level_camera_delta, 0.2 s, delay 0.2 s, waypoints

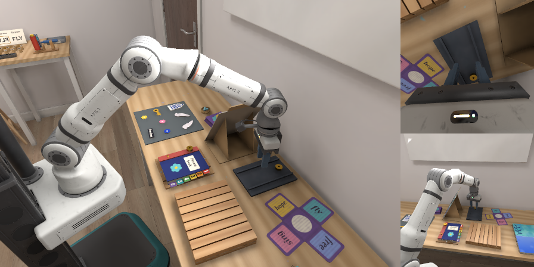R 205 588 592, 2 100 -1, -10 1 100, 37. Base. Camera 669, -1 62 78, 100 2 0

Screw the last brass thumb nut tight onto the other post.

R556506516501467499500 B500500500
